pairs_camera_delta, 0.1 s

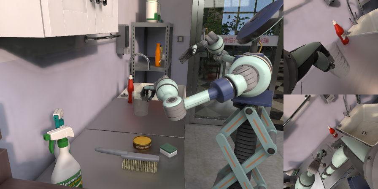R 295 -249 1408, -57 64 -51, -55 16 82, 96, tips 15 -12 123, 21 106 124, 4 106 125, -13 107 122. L 35 31 1434, -25 84 48, 71 50 -50, 3, tips 15 -35 124, 21 -53 126, 5 -53 125, -13 -58 121. Camera 576, 1 -95 -30

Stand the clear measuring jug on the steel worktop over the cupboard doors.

R: position x=+0 y=+0 z=+0 rotation rx=+0.0 ry=+0.0 rz=+0.1 | L: position x=+0 y=-6 z=-1 rotation rx=+0.1 ry=+0.0 rz=+0.1 grip=+10 thumb thumb_x=-1 thumb_y=+6 thumb_z=+0 index index_x=+0 index_y=-8 index_z=-1 middle middle_x=+0 middle_y=-7 middle_z=+0 ring ring_x=+0 ring_y=-7 ring_z=+0
